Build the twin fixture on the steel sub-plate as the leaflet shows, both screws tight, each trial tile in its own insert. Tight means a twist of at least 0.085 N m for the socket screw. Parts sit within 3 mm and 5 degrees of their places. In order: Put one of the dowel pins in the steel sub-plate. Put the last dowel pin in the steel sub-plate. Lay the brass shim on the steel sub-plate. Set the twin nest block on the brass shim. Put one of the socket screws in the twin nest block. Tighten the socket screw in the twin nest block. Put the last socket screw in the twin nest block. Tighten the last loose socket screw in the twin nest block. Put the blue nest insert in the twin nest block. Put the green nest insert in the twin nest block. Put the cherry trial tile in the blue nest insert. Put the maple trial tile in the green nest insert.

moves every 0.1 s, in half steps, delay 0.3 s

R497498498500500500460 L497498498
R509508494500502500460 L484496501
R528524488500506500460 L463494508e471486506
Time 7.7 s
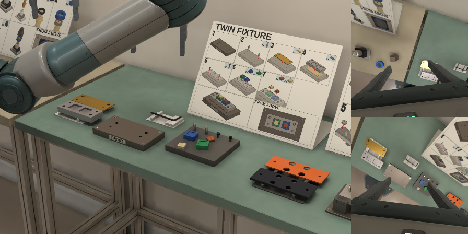C527 R483646635500600500599500483128e496584550 L398644711500600500598500483128e325603676

R551548480500514500460 L437490516e439476510
R570572474500524500460 L415486523e420466512
R578594470500534500466 L401484525e411472515
R580608471498542499500 L394484528e409470511
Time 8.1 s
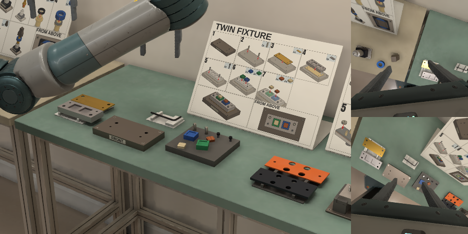C527 R486648634500600500598500481071e497585550 L395644712500600500598500483128e323603676

R575618474500544497500 L393482530e411474508
R568624477500544497500 L393484530e415480506
R555624478500536497500 L403484527
R543620481500528497500 L416486521
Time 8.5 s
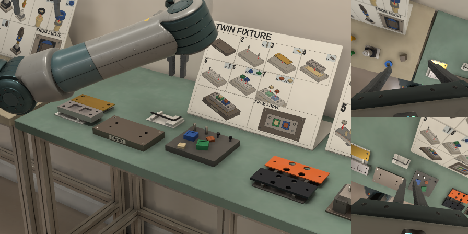C527 R499664630499600500593501463022e503598545 L380642716500600500598500483128e309597679

R529606486500518497500 L441490514
R519588491 L465494507
R509560494
R503534495
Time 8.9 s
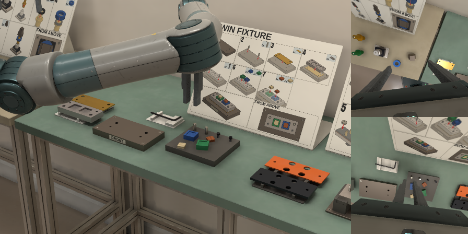C527 R508684627499600500584500446022e506608542 L365640721500600500598500483128e295594680

hold
hold
hold
hold
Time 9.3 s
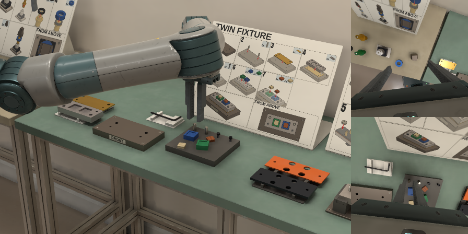C527 R510694626500600500582500443022e507611542 L363639722500600500598500483128e292594680

hold
R497496498
R495494497 L495496497
hold
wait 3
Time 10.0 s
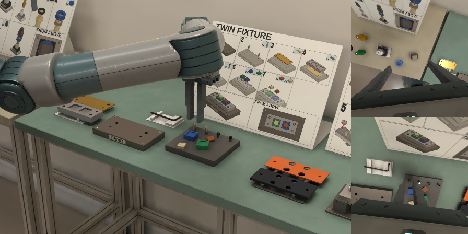C527 R510694626500600500582500443022e507611542 L363639721500600500598500483128e292594680

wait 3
R498512499
R498526499
R498536499
R498536499
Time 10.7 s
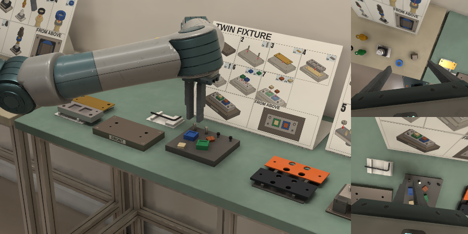C527 R510694626500600500582500443022e507611542 L363639721500600500598500483128e291594680

R498524499
hold
hold
hold
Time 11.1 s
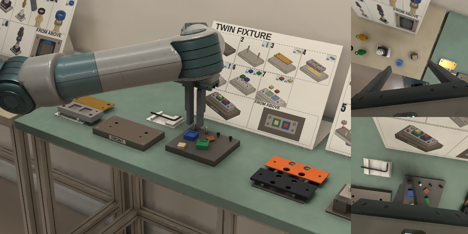C527 R510699626500600500582500443022e507613543 L363639721500600500598500483128e291594680

hold
R498498499500500500478
hold
hold
hold
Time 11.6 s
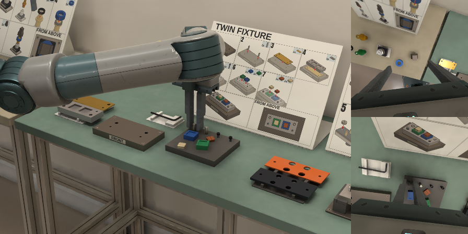C527 R510700626500600500582500443022e507614543 L362639721500600500598500483128e291594680

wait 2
R498474499
R497452498
R492428497
R479420495
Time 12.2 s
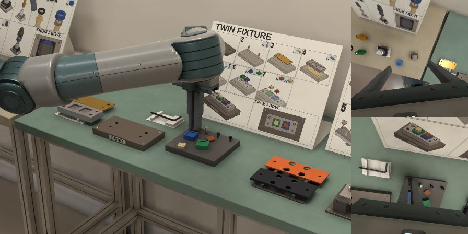C527 R510700626500600500582500443008e507614543 L362639721500600500598500483128e291594680

R445432491
R409452487
R382476483e492474497
R372492480
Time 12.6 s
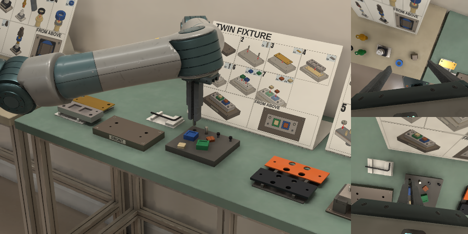C527 R509692626500600500582500443008e506610542 L363639721500600500598500483128e291594680

R370510479500500503500
R377524479
R403536485
R434540490
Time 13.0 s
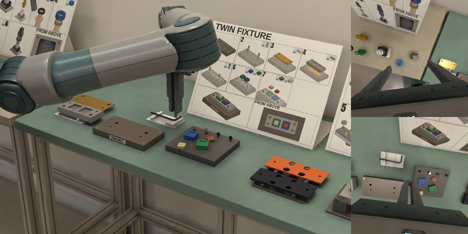C527 R493686624501600500582499443008e505606541 L362639721500600500598500483128e291594680

R463530493
R481516496
hold
hold
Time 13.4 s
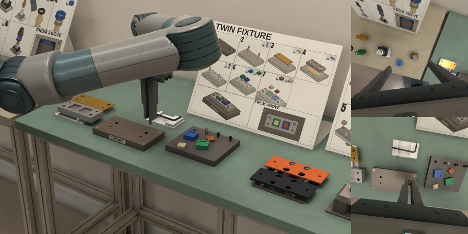C527 R477691621501600500582499443008e506607543 L362639721500600500598500483128e292594680

hold
hold
hold
R500498497
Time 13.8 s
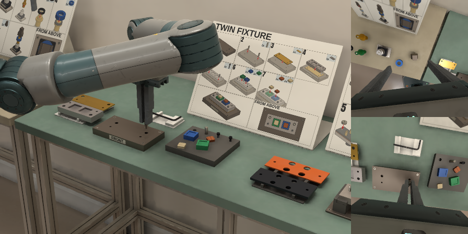C527 R474693621500600500582500443008e506609544 L362639721500600500598500483128e291594680

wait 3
R498510499
R498520499
R500526497
R500524497
hold
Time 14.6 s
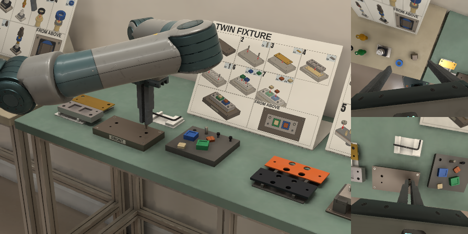C527 R475694621500600500582500443008e506609544 L362639721500600500598500483128e291594680

hold
hold
hold
R498508499
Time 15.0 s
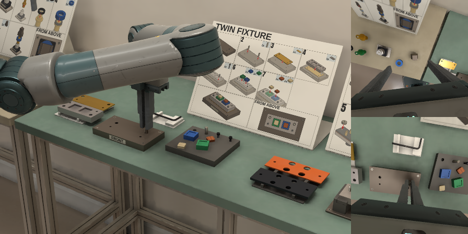C527 R475698621500600500582500443008e507611545 L363639721500600500598500483128e291594680

R498514499
R500514497
hold
hold
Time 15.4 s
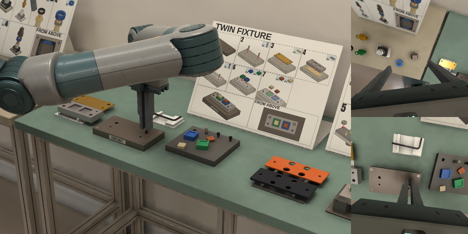C527 R475699621500600500582500443008e507611545 L362639721500600500598500483128e291594680

hold
hold
R500500497500500500514
hold
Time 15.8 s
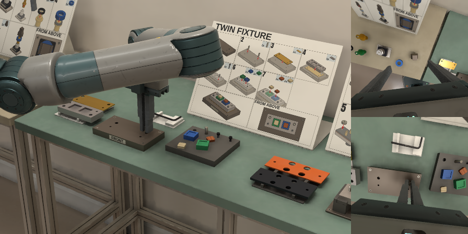C527 R475700621500600500582500443008e507612545 L362639721500600500598500483128e291594680

hold
R497496498
hold
hold
hold
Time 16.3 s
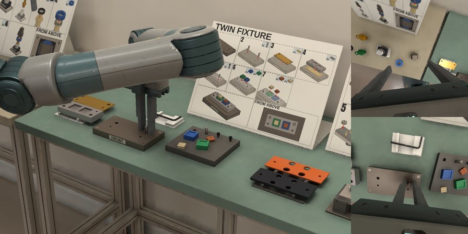C527 R475700621500600500582500443022e507612545 L363639721500600500598500483128e292594680

R498476499
R504456498
R531442498
R563446498
R596458497
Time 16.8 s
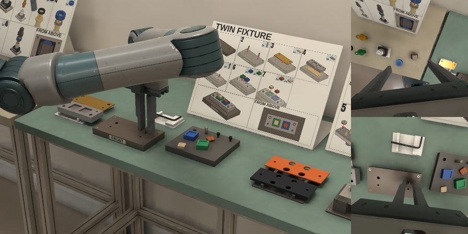C527 R474700621500600500582500443022e507612545 L363639721500600500598500483128e291594680

R616472496
R626486496
R628494495
R627502494
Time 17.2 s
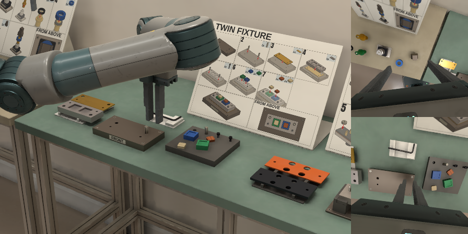C527 R483691621500600500582501443022e505605541 L362639721500600500598500483128e291594680

R619508494
R597518495
R571522497
R541518497
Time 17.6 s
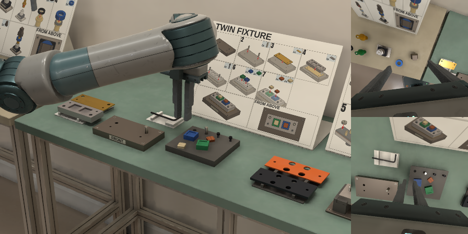C527 R503690621499600500582501443022e503604537 L363639721500600500598500483128e291594680

hold
hold
hold
hold
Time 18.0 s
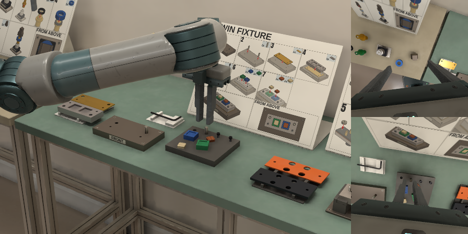C527 R517693621499600500582501443022e505607538 L363639721500600500598500483128e291594680

hold
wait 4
R498512499
R498526499
R497536498
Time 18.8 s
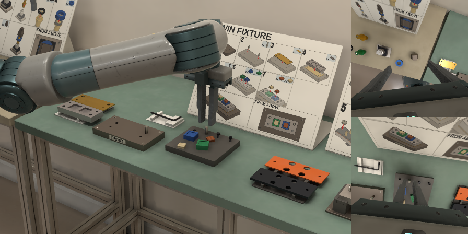C527 R518694621500600500582500443022e505607538 L363639721500600500598500483128e291594680

R497534498
R497522498
hold
R498502499
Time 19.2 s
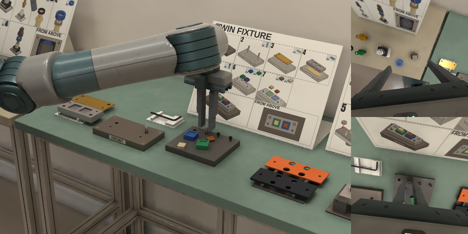C527 R518698621500600500582500443022e505608539 L363639721500600500598500483128e291594680

hold
R498498499
hold
R497498498498500499478
hold
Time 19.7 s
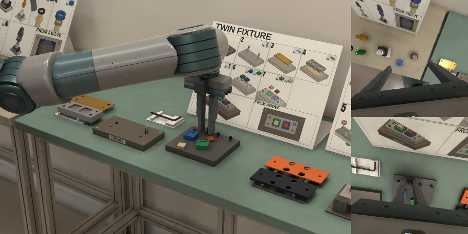C527 R518700621500600500582500443022e506609539 L362639721500600500598500483128e291594680

hold
hold
hold
hold
hold
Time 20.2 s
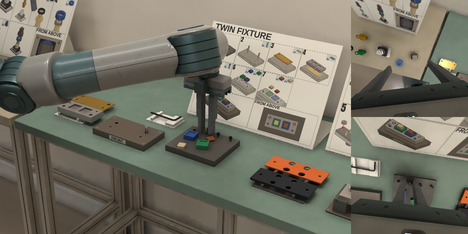C527 R518701621500600499582500443022e506610540 L362639721500600500598500483128e291594680

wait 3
R498470499
R496446499
R483424503
R460422508
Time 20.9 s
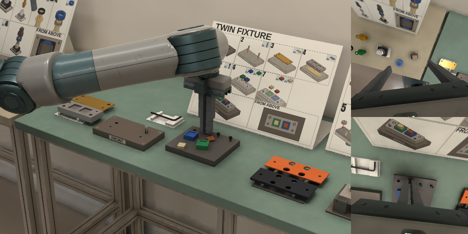C527 R518701621500600499582500443008e506610540 L363639721500600500598500483128e291594680

R424438517
R388460526
R365478532
R356488533
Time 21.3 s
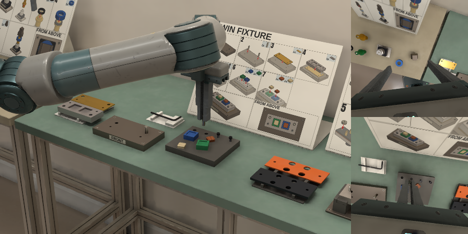C527 R514690621500600499582499443008e505606538 L362639721500600500598500483128e291594680

R360494531e516520550
R368500531e512504560
R369504529e494456577
R364508533e481424592
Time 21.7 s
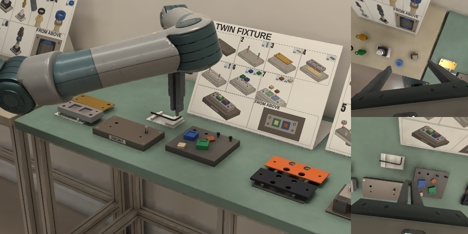C527 R494686627501600499582498443008e506607543 L362639721500600500598500483128e291594680

R358512534e470406608
R357520536
R374528529502500504500
R402536521
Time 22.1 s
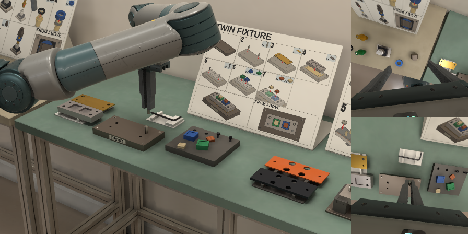C527 R473687632502600499582498443008e505602554 L363639721500600500598500483128e292594680

R436532514
R467520506
hold
hold
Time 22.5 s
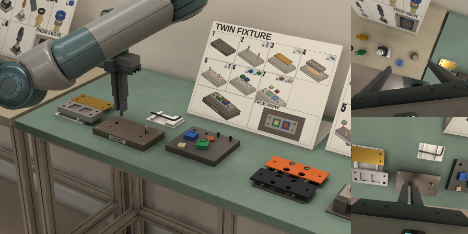C527 R454691636501600499582498443008e499589573 L362639722500600500598500483128e292594680

hold
hold
hold
hold
R498498499
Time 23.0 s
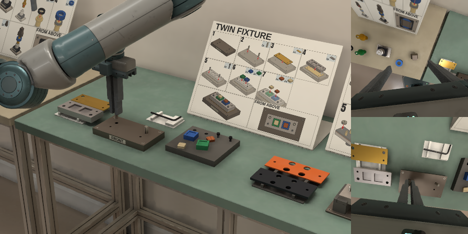C527 R451693637500600500582500443008e498588577 L363639721500600500598500483128e292594680

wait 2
R498510499
R498520499
R498526499
R497522500
R497514498
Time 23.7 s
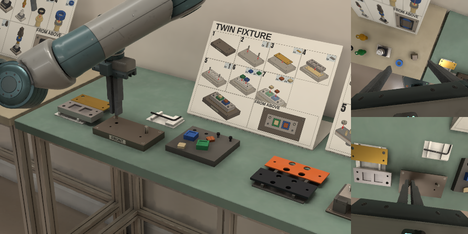C527 R452694637500600499582500443008e498588577 L362639721500600500598500483128e292594680

R497506498
hold
hold
R498498499
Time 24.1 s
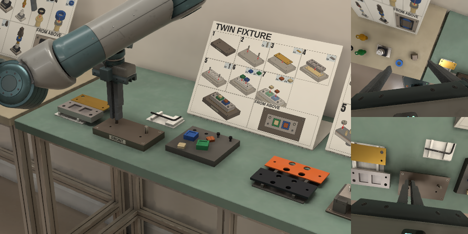C527 R451698637500600499582500443008e498589579 L363639721500600500598500483128e292594680

hold
R498502499
R498510499
R498512499
R498510499
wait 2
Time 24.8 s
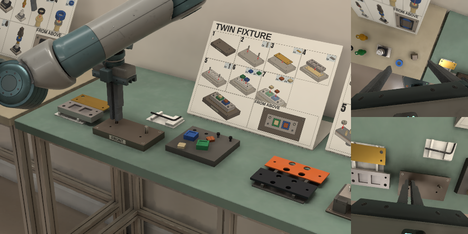C527 R451699637500600499582500443008e498590580 L362639721500600500598500483128e292594680

hold
R498500499501500498515
R498500499500500500514
hold
R498498496500500500500
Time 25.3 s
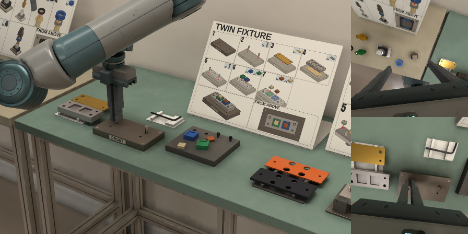C527 R451700637500600500582500443008e498590581 L362639721500600500598500483128e292594680

hold
hold
hold
R498498499
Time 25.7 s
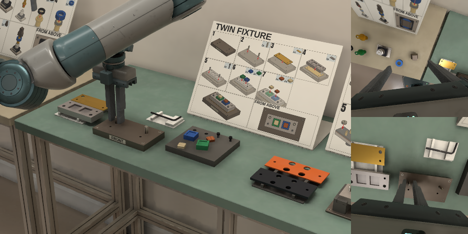C527 R451700637500600499582500443022e498590581 L363639721500600500598500483128e292594680

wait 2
R497472500
R494450505500492500500
R481440531500458500500
R463450559500418500540
R449466586500386500540
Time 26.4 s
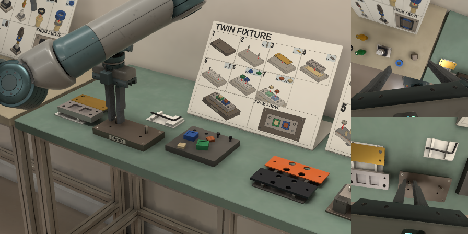C527 R451700637500600500582500443022e498590580 L363639721500600500598500483128e292594680

R438480601500370500528
R434490607502364501500e457504619 L498500499
R432498609502362501500e456516621
R433506612502364501500
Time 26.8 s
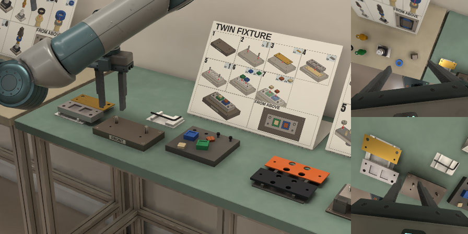C527 R447692645500600500597500475062e494585586 L362639721500600500598500483128e292594680

R434514610502374501500
R442522592502404501500
R456526569502438501500
R474520540
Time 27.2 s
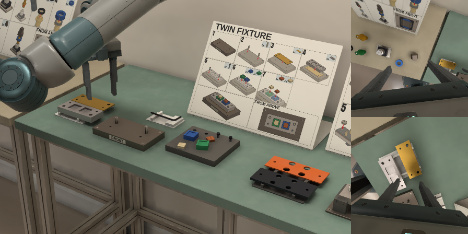C527 R437691662501600499587500549068e487585605 L363639721500600500598500483128e292594680

hold
hold
R497500500
hold
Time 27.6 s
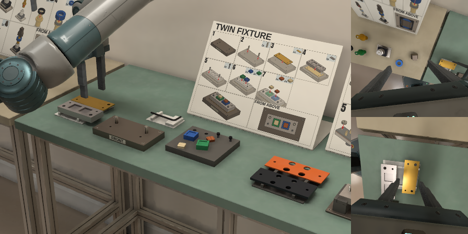C527 R429695675500600499558501581068e480589619 L363639721500600500598500483128e292594680

hold
hold
hold
hold
